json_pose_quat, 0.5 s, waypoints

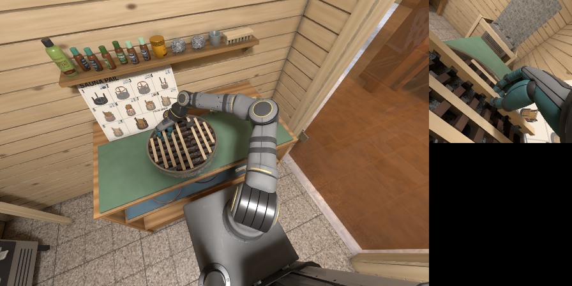R 500 177 104, -2 16 -99, -1 99 16, 8, tips 12 29 105, 20 50 105, 6 50 106. Base. Head -22 56. Camera 6 132 720, 51 -21 -83, -37 -93 0
{"arm": {"position": [0.500, 0.177, 0.104], "rotation": [0.008, 0.004, -0.997, -0.079], "gripper": 0.008, "thumb": [0.012, 0.029, 0.105], "index": [0.020, 0.050, 0.105], "middle": [0.006, 0.050, 0.106]}, "base": [0.000, 0.000, 0.000], "head": [-0.383, 0.983]}

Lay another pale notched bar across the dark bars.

{"arm": {"position": [0.497, 0.177, 0.096], "rotation": [-0.002, -0.006, -0.998, -0.069], "gripper": 0.000, "thumb": [0.015, 0.047, 0.098], "index": [0.019, 0.043, 0.102], "middle": [0.005, 0.041, 0.102]}}
